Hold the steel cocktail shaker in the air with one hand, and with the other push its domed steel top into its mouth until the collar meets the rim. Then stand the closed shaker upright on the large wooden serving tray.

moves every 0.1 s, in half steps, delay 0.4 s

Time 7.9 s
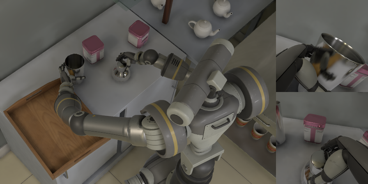C559 R520910533455587479457499590071t513498604i518581606m503581605r490582602l477582589e623876488 L463909524557534575579500439081t513523596i518398597m503398597r489397594l476401577e482850420

Rt500505500i500497500m500495500r500495500l500496502 L501500502i500507504m500504503r500505503l500505504
Rt500505500i500497500m500495500r500495500l500495501 Lt500499501i500506503m500505503r500505503l500504503
Rt500505500i500497500m500495500r500495500 Lt500498501i500506503m500505503r500504503l500504503
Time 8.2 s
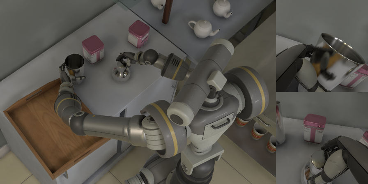C559 R520910533455587479457499590068t513500604i518580606m503580605r490580602l477581589e623876488 L464910524557534575579500439081t513521597i518400598m503399598r489398595l476402578e482850420

Rt500505500i500497500m500495500r500495500l500495500 Lt500498501i500501500m500505503r500505503l500504503
Rt500504500i500497500m500495500r500495500l500495500 Lt500497502m500505503r500505502l500504503
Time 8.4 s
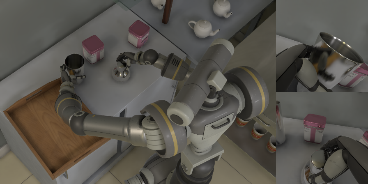C559 R520910533455587479457499590062t513503604i518577606m503576605r490577602l477578591e623876488 L464910524557534575579500439081t513519599i517405601m503402600r489402597l476405580e482850420

Rt500504500i500497500m500495500r500495500l500494500 Lt500496502m500505502r500506502l500505503
Rt500504500i500497500m500499500r500495500l500495500 Lt500495503m500506501r500505501l500504503
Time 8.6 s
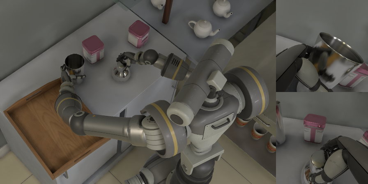C559 R520910533455587479457499590056t513506604i518575606m503573605r490573602l477574592e623876488 L464909524557534575580500439081t513518599i517408603m503405602r490405599l476408583e482850420

Rt500499500i500497500m500501500r500495500l500494500 Lt500494503i500498500m500505500r500505500
Rt500499500i500496500r500495500l500494500 Lt500494502m500504500r500505500
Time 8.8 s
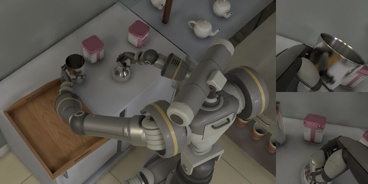C559 R520910533455587479457499590051t513509604i518574606m503570605r490570602l477571592e623876488 L464909524557534575579500439081t513516600i517409603m503408604r490408601l476410584e482850420

Ri500496500r500495500l500494500 Lt500499501m500504500r500505500l500503501
Ri500496500r499500500l500495500 Li500501500m500505500r500505500l500504502
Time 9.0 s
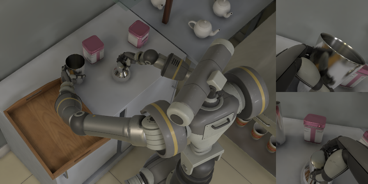C559 R520910533455587479457499590048t513509604i518572606m503569605r490567602l477568592e623876488 L464910524557534575579500439081t512514602i517408602m503411605r490411602l476413586e482850420

Ri500495500r500501500l500495500 Lt500484503i500512504m500503500r500501500l499500500
Ri500495500l500495500 Lt501463503i500520505m500507500r500502500l500498499
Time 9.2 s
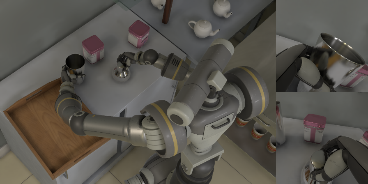C559 R520910533455587479457499590048t513509605i518570606m503570605r490564602l477564592e623876488 L464910524557534575579500439081t512511603i518406602m503414605r490415602l477416588e482850420

Rt500510499i500496499m500497499r500498500l500506500 Lt502449499i499526504m500512500r500504501
Rt502528495i500488498m500493499r500496499 Lt502453499m500514500r500508501
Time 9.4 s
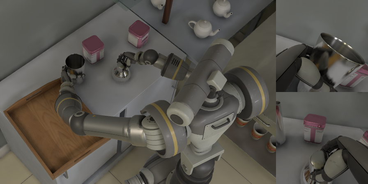C559 R520910533455587479457499590048t513508605i517567606m503570605r490562602l477560592e623876488 L464910524557534575580500439081t512512603i518406602m503416605r490417602l477419589e482850420

Rt504542487i499480495m500489498r500494499 Lt501457497i500527504m500519499r500510501l499500500
R498498501t504543484i499476493m500489497 L500498500i500526504
